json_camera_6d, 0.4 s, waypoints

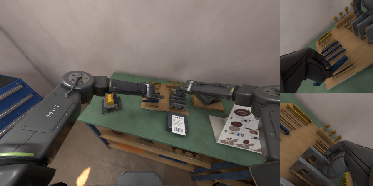R 299 18 735, 1 69 73, 20 -71 67, 14, tips 12 26 105, 20 52 105, 6 53 106, -8 34 55, -18 33 50. L 74 51 662, 5 72 69, -12 69 -71, 1, tips 13 -32 104, 19 -46 105, 4 -45 105, -9 -36 47, -18 -35 43. Base. Head 0 46. Camera 1462, 0 -69 -72
{"right": {"position": [0.299, 0.018, 0.735], "rotation": [-0.980, -0.141, 0.141, 0.200, -0.712, 0.673], "gripper": 0.014, "thumb": [0.012, 0.026, 0.105], "index": [0.020, 0.052, 0.105], "middle": [0.006, 0.053, 0.106], "ring": [-0.008, 0.034, 0.055], "little": [-0.018, 0.033, 0.050]}, "left": {"position": [0.074, 0.051, 0.662], "rotation": [0.992, 0.048, -0.117, -0.118, 0.693, -0.711], "gripper": 0.001, "thumb": [0.013, -0.032, 0.104], "index": [0.019, -0.046, 0.105], "middle": [0.004, -0.045, 0.105], "ring": [-0.009, -0.036, 0.047], "little": [-0.018, -0.035, 0.043]}, "base": [0.000, 0.000, 0.000], "head": [0.000, 0.800]}

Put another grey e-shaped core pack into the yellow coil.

{"right": {"position": [0.299, 0.018, 0.735], "rotation": [-0.979, -0.145, 0.140, 0.202, -0.702, 0.684], "gripper": 0.001, "thumb": [0.012, 0.032, 0.105], "index": [0.020, 0.046, 0.105], "middle": [0.006, 0.046, 0.106], "ring": [-0.008, 0.034, 0.055], "little": [-0.018, 0.033, 0.050]}, "left": {"position": [0.074, 0.051, 0.662], "rotation": [0.992, 0.048, -0.117, -0.118, 0.693, -0.711], "gripper": 0.000, "thumb": [0.014, -0.046, 0.099], "index": [0.018, -0.039, 0.102], "middle": [0.005, -0.039, 0.102], "ring": [-0.008, -0.035, 0.047], "little": [-0.018, -0.035, 0.043]}, "base": [0.000, 0.000, 0.000], "head": [0.002, 0.799]}
